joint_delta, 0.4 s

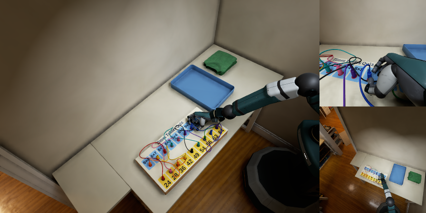R joints 4 36 102 -14 56, 742 -10 60, 50 47 -73, 70 -71 2, 10, tips 17 30 106, 19 65 108, 6 44 70. Torso joints 486. Base. Camera 760 633 1098, 14 -59 -79, -99 -13 -8

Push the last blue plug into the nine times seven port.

R515421517587460508t499495500i499505500m500500509
